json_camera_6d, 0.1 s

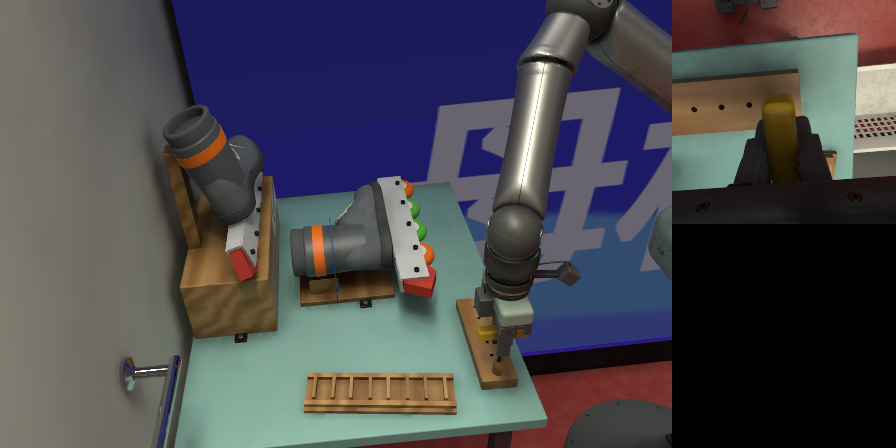R 266 192 968, 8 81 58, 6 58 -81, 17. Base. Camera 833, -7 -81 -58
{"arm": {"position": [0.266, 0.192, 0.968], "rotation": [0.996, -0.094, 0.000, 0.055, 0.582, -0.811], "gripper": 0.017}, "base": [0.000, 0.000, 0.000]}

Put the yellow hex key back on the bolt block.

{"arm": {"position": [0.266, 0.193, 0.969], "rotation": [0.996, -0.093, 0.001, 0.055, 0.582, -0.811], "gripper": 0.000}, "base": [0.000, 0.000, 0.000]}
